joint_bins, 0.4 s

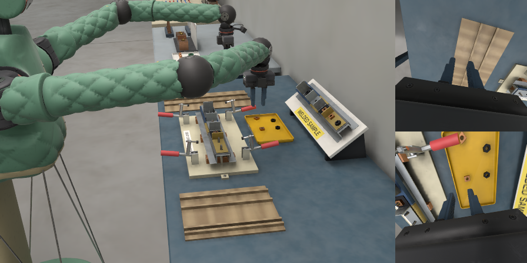R joints 97 10 -100 70 -80 84 -33, 905 106 123, -1 0 -100, 100 2 -1, 29. L joints 108 59 -109 81 99 -87 20, 863 549 172, 0 -1 -100, 0 -100 1, 26. Torso joints 623. Base. Camera 518 -1413 748, 9 90 -43, 99 -11 -4

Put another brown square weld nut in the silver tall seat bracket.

117 124 124 118 122 120 121 66 128 128 128 129 128 128 128 61 128 128 128 128
